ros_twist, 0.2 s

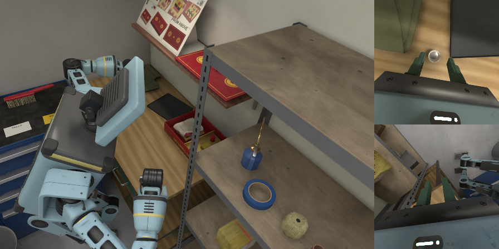R 353 -210 151, 0 0 -100, -100 -8 0, 26. L 275 674 102, 32 18 -93, 49 -87 1, 53. Base. Camera 354 -795 1182, 12 72 -68, 99 -9 9

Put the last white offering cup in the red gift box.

right_twist: {linear: {x: 0.000, y: 0.000, z: 0.000}, angular: {x: 0.00, y: 0.00, z: 0.00}}
right_gripper: {position: 0.026}
left_twist: {linear: {x: -0.001, y: 0.002, z: -0.004}, angular: {x: 0.00, y: 0.00, z: 0.00}}
left_gripper: {position: 0.053}
cmd_vel: {linear: {x: 0.000, y: 0.000}, angular: {z: 0.00}}
